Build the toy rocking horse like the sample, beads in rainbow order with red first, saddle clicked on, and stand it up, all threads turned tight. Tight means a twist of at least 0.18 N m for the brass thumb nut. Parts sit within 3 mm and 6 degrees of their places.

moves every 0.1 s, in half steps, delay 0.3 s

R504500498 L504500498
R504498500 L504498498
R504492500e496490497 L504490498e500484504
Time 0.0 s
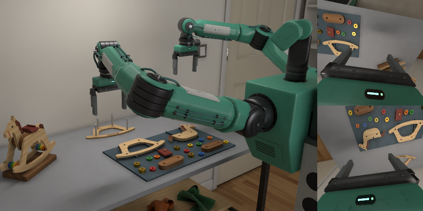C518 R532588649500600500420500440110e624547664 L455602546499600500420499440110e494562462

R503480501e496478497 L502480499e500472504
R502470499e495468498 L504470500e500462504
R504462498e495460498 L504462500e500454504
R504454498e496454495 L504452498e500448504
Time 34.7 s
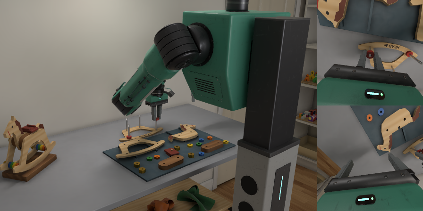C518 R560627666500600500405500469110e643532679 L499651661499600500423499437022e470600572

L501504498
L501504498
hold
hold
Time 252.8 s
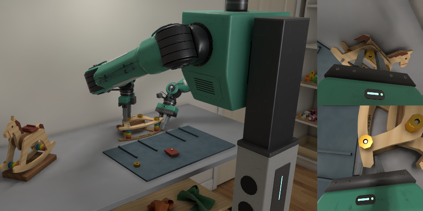C518 R505667665468583455419500559027e604577677 L462651658499600500507500600035e445579567

L500500497500380500500
L500502497499380502500e510512503
L501502498499380502500
L501500498500382500500
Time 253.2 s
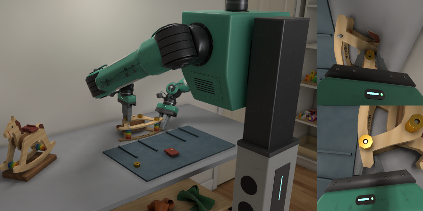C518 R505667665468583455419500559027e604577677 L462651658499600500429500570035e447584566

L501500498500382500500
L500500497500380500500
L501502498502380501500e514516501
L500502497502380501500
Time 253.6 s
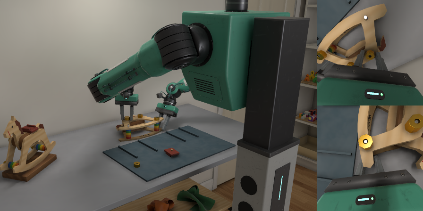C518 R505667665468583455419500559027e604577677 L462651658499600500400499492035e450588566

L498500499500380500500
L500500497500380500500
L501500498500380500500
L501500498502388501500e519516502
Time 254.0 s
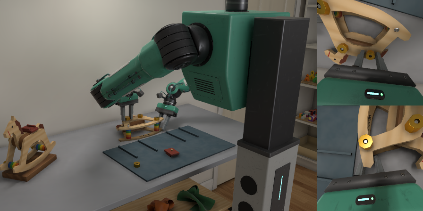C518 R505666665468583455419500559027e604577677 L462651658499600500441499419035e453592565

L500502497502428501500
L500502497500480500481
L500502497500544500500
L501500498500592500500
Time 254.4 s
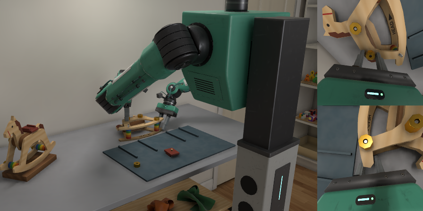C518 R505666665468583455419500559027e604577677 L462651658499600500518500402035e457596564

L500500497500614500500
L500500497500620500500e477468507
L500500497500620500500
L500500497500620500500
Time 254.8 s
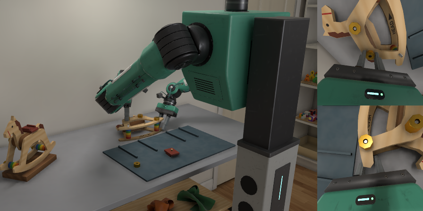C518 R505667665468583455419500559027e604577677 L462651658499600500480499402025e454594565

L500500497500620500500
L500500497500620500500e486472509
L500500497500620500500
L501500496500620500500
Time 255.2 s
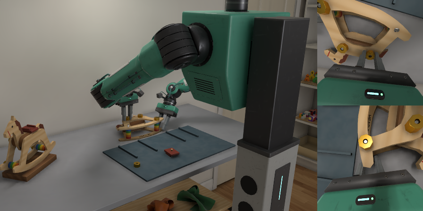C518 R505667665468583455419500559027e604577677 L462651658499600500419499442025e451590565

L501500496500620500500
L500500497500620500500e490472510
L500500497500620500500
L500500497500620500500
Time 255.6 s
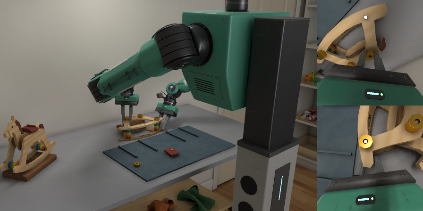C518 R505667665468583455419500559027e604577677 L462651658499600500406499534025e448585566

L500500497500620500500
L500500497500620500500
L500500497500620500500e494476511
L500500497500620500500
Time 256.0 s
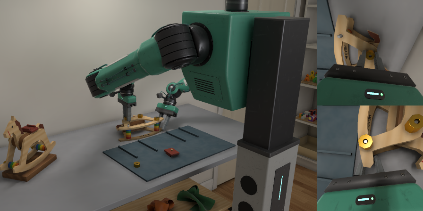C518 R505667665468583455419500559027e604577677 L462651658499600500465499594025e446580567

L500500497500620500500
L500500497500620500500
L500500497500620500500e497480510
L500500497500612500500
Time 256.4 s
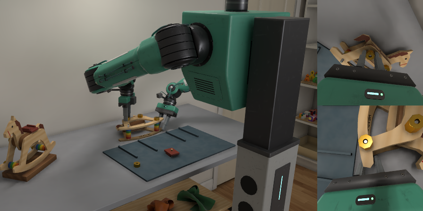C518 R505667665468583455419500559027e604577677 L462651658499600500549500587025e445577568

L500500497500572500500
L500500497500528500500
hold
hold
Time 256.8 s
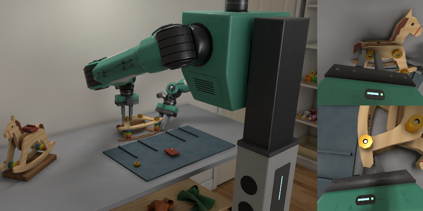C518 R505667665468583455419500559027e604577677 L462651658499600500597501525025e444574569

L500500497500452500510
L500500497500402500500
L501500496500380500500e506510499
L500500497500378500500
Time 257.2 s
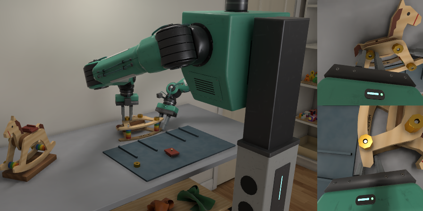C518 R505667665468583455419500559027e604577677 L462651658499600500597501523027e444574569

L501500498500378500500
L501502498500378500500
L501500498500378500500e508510503
L500502497500378500500
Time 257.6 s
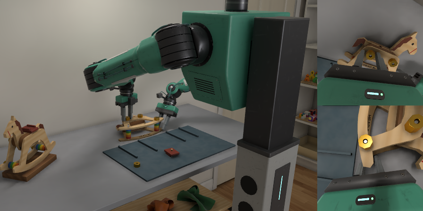C518 R505666665468583455419500559027e604577677 L462651658499600500547500588035e445578568

L500500497500378500500
L500502497500378500500
L500500497500378500500
L500500497500378500500e510514503
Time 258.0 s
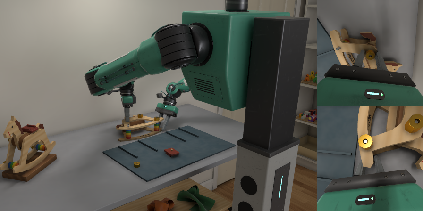C518 R505667665468583455419500559027e604577677 L462651658499600500462500593035e446581567

L501500498500378500500
L501502498500378500500
L501502498500378500500
L500500497500378500500e515516504
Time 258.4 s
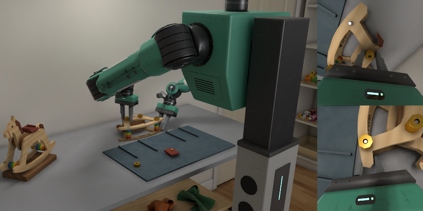C518 R505667665468583455419500559027e604577677 L462651658499600500405499530035e448585566

L500500497500376500500
L500500497500386500500
L501502498500426500500
L501500498500478500481
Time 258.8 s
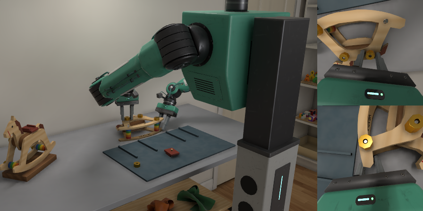C518 R505666665468583455419500559027e604577677 L462651658499600500416499445035e451590565

L500502497500544500500
L500500497500594500500e484474508
L500500497500618500500
L500500497500622500500
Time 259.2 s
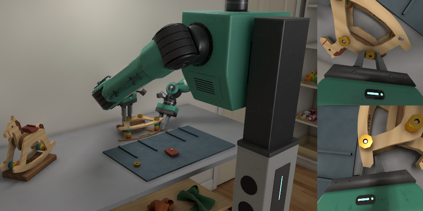C518 R505667665468583455419500559027e604577677 L462651658499600500446499416025e453592565

L500500497500622500500
L500500497500624500500e488472506
L500500497500622500500
L500500497500622500500
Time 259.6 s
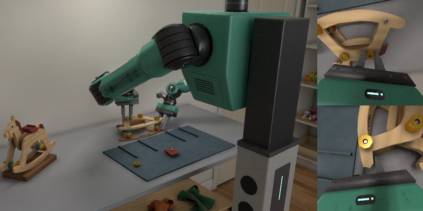C518 R505667665468583455419500559027e604578677 L462651658499600500401499486025e449587566

L500500497500622500500
L500500497500622500500e491474508
L500500497500622500500
L500500497500624500500
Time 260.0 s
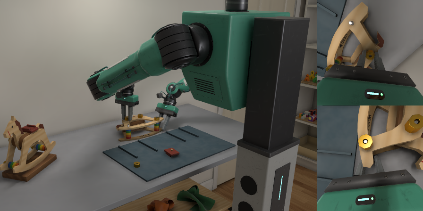C518 R505667665468583455419500559027e604577677 L462651658499600500426499568025e447582567

L498500496498624499500
L498500496498622499500e496478509
L499500494498622499500
L501500496500622500500
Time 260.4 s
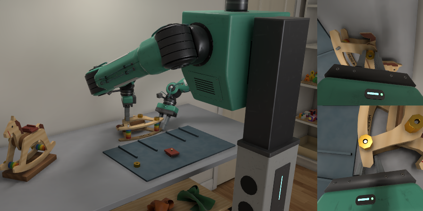C518 R505667665468583455419500559027e604577677 L462651658499600500505500600025e445579568

L501500496500622500500e497480510
L500500497500614500500
L500500497500574500500
L500500497500530500500
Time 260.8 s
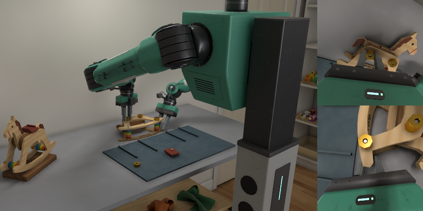C518 R505667665468583455419500559027e604577677 L462651658499600500580501560025e444575569

hold
hold
L500500497500450500510
L500500497500402500500
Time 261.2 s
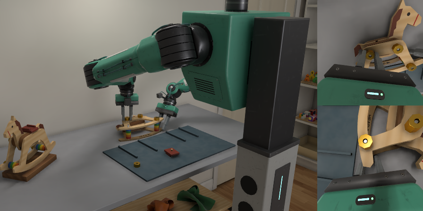C518 R505667665468583455419500559027e604577677 L462651658499600500598501520025e444574569

L500500497500380500500e507510500
L501500498500378500500
L501502498500378500500
L500502497500376500500
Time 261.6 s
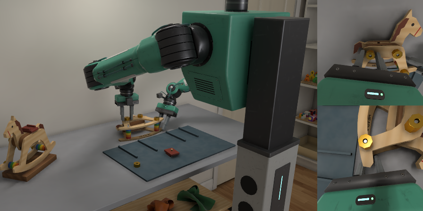C518 R505666665468583455419500559027e604577677 L462651658499600500580501560035e444576568

L500500497500378500500e506510502
L500500497500378500500
L501500498500378500500
L501502498500376500500
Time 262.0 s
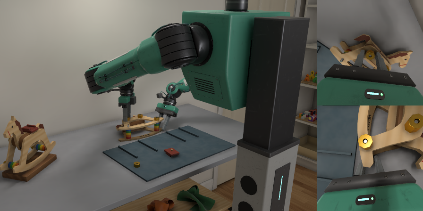C518 R505667665468583455419500559027e604577677 L462651658499600500505500600035e445579567

L501502498500378500500
L500500497499378502500e510512500
L500500497500378500500
L501500498500378500500
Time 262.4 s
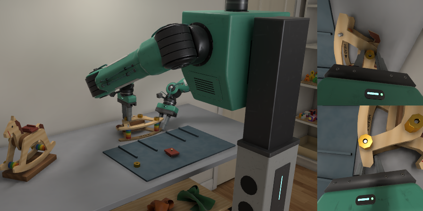C518 R505667665468583455419500559027e604577677 L462651658499600500426500567035e447583566

L501502498500378500500
L501500498500378500500
L500500497500378500500e514516501
L500500497500386500500
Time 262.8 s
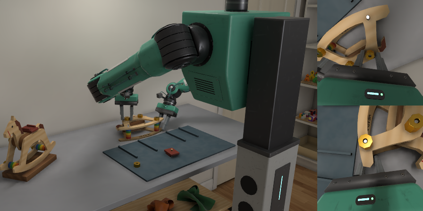C518 R505667665468583455419500559027e604577677 L462651658499600500401499486035e450588566

L500502497500426500500
L500502497502478501481
L500500497502544501500
L500500497500594500500
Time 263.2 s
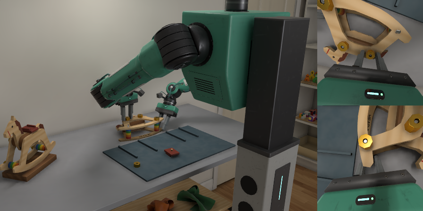C518 R505666665468583455419500559027e604577677 L462651658500600500443500418035e452592565

L500500497500618500500e483470509
L500500497500624500500
L500500497500624500500
L500500497500622500500
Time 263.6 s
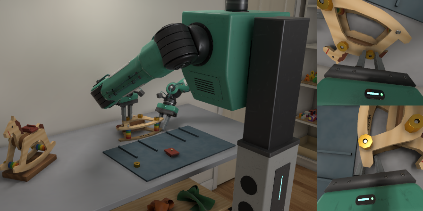C518 R505666665468583455419500559027e604577677 L462651658499600500416499445025e450589565

L500500497500622500500e490472510
L500500497500622500500
L500500497500622500500
L500500497500622500500
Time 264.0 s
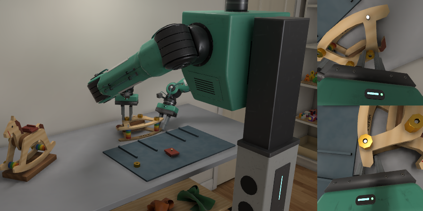C518 R505667665468583455419500559027e604577677 L462651658499600500405499530025e448584566

L500500497500622500500e493474510
L500500497500622500500
L500500497500622500500
L500500497500622500500
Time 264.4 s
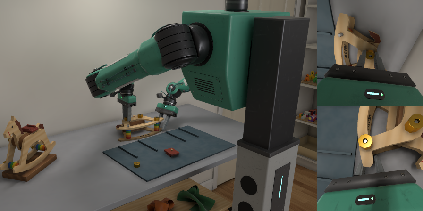C518 R505667665468583455419500559027e604577677 L462651658499600500462500593025e446580567

L500500497500622500500e496478509
L500500497500622500500
L500500497500622500500
L500500497500614500500
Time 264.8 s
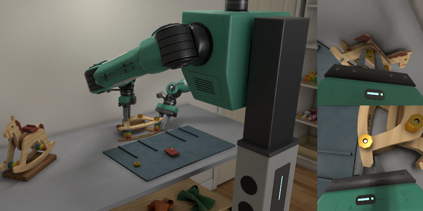C518 R505667665468583455419500559027e604577677 L462651658499600500547500588025e445576568

L500500497500574500500
hold
hold
L500500497500500500500
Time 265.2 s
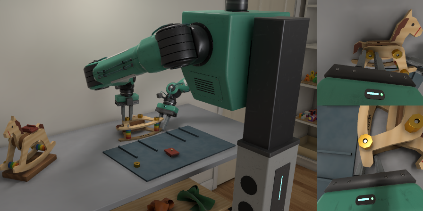C518 R505667665468583455419500559027e604577677 L462651658499600500597501525025e444574569

L500500497500492500510
L500500497500452500500e502498504
L500500497500408500500
L501500498500384500500
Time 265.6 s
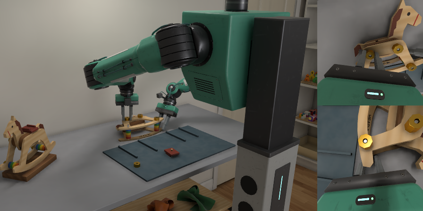C518 R505667665468583455419500559027e604577677 L462651658499600500598501522026e444574569

L502502497500378500500
L500500497500376500500e507510500
L500502497500376500500
L498500499500378500500
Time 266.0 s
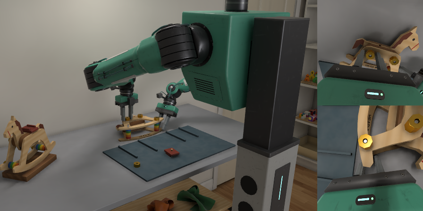C518 R505667665468583455419500559027e604577677 L462651658499600500557501582035e445577568

L502502497500378500500
L500500497499378502500
L501500498500378500500e509512502
L501502498500378500500
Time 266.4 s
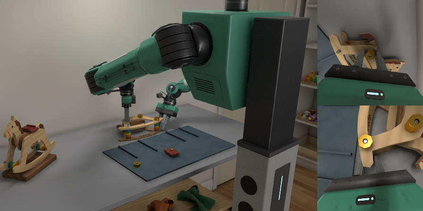C518 R505667665468583455419500559027e604577677 L462651658500600500472500596035e446580567

L500500497502378501500
L500500497500378500500
L500500497500378500500e512516501
L501502498500378500500
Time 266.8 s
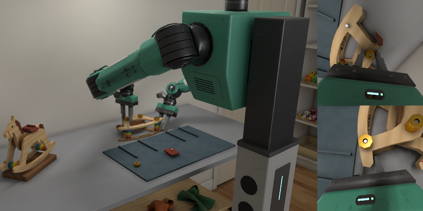C518 R505667665468583455419500559027e604577677 L462651658499600500408499540035e448584566

L501502498500378500500
L501500498500378500500
L501500498500386500500e513514503
L500502497500426500500
